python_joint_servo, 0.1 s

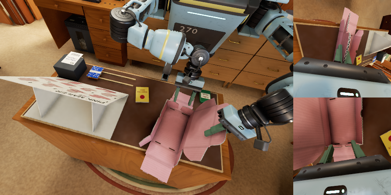R joints 118 16 -99 108 64 -83 100, 490 -9 109, 38 1 -93, -6 -100 -4, 56. L joints 115 28 -86 73 101 -63 34, 651 86 165, 18 -50 -85, -17 -86 47, 3. Torso joints 385. Base. Camera 894 -115 625, -58 -9 -81, -25 97 7
right.servo_j([2.054, 0.283, -1.722, 1.893, 1.117, -1.443, 1.737])
right.gripper.move(0.056)
left.servo_j([1.999, 0.495, -1.497, 1.276, 1.761, -1.092, 0.596])
left.gripper.move(0.003)
torso.move(0.385)
base.move(0.000, 0.000, 0.000)

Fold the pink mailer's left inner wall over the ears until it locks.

right.servo_j([2.094, 0.266, -1.750, 1.929, 1.161, -1.445, 1.514])
right.gripper.move(0.030)
left.servo_j([1.997, 0.486, -1.510, 1.269, 1.744, -1.089, 0.603])
left.gripper.move(0.000)
